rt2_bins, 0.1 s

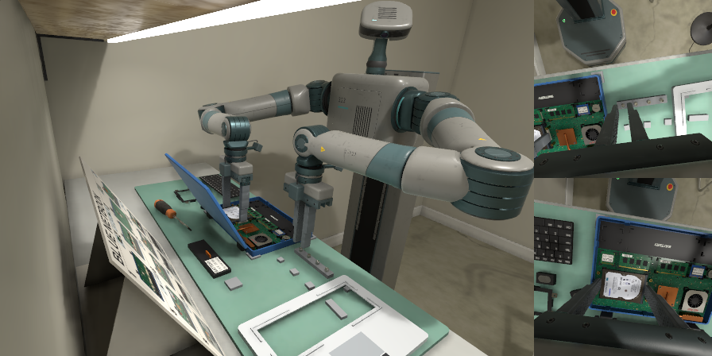R 537 -70 34, 0 0 -100, 0 100 0, 99. L 482 192 52, 0 0 -100, 0 100 0, 20. Base. Camera 955 699 462, -54 -77 -34, -83 55 6

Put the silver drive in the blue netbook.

0 128 128 128 128 128 128 28 128 128 128 128 128 128 215 128 128 128
